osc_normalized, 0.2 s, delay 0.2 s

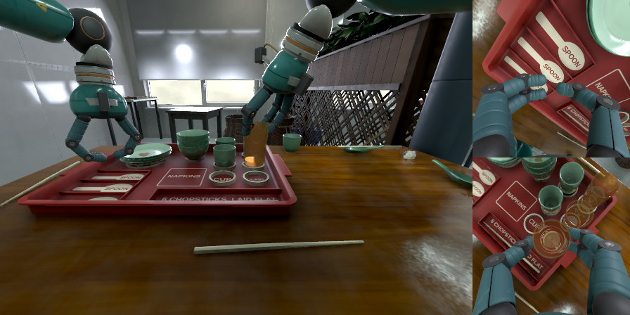R 572 -47 882, 36 35 -87, 70 -71 0, 47, tips 0 -32 145, 12 32 146, -12 30 146. L 542 265 817, -11 1 -99, 69 -72 -8, 13, tips 0 16 129, 12 -15 131, -12 -14 130. Base. Head 0 21. Camera 189 0 955, 94 0 -35, 0 -100 0

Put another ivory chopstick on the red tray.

[0.000, 0.000, 0.000, 0.000, 0.000, 0.000, 0.50, 0.000, 0.000, 0.000, 0.000, 0.000, 0.000, 0.000, 0.000, 0.000, 0.095, 0.328, 0.014, -0.016, -0.053, -0.273, 0.80, 0.000, 0.000, 0.000, 0.000, 0.000, 0.000, 0.000, 0.000, 0.000, 0.000, 0.000, 0.000, 0.000, 0.000]
